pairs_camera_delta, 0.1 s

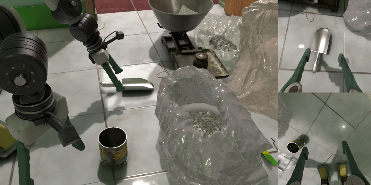R -175 151 584, 1 78 62, -55 52 -65, 124. L -79 -54 1113, 44 67 60, 12 62 -78, 104. Camera 719, 0 -78 -62

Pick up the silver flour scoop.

L: position x=+9 y=-5 z=+26 rotation rx=+0.0 ry=+2.0 rz=+1.6 grip=-4
